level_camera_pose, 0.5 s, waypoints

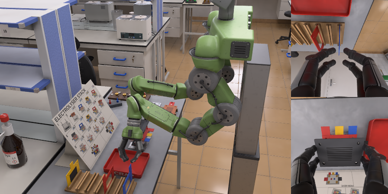R -69 957 1450, 0 100 1, -27 1 -96, 114, tips 18 -65 148, 18 65 148, -18 65 148, -18 -64 148. L -104 913 1104, -14 85 -50, 96 0 -27, 18, tips 19 17 146, 18 -17 147, -18 -17 147, -18 17 147. Base. Camera 1076, -2 48 88, 100 4 0
R483739612500600501473501404114t500500500i500500500m500500500r500500500 L474728526486585450596500473018t500500500i500500500m500500500r500500500 B500500500

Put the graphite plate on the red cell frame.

R483740612500600501473501404099t500525502i500459501m500459502r500542501
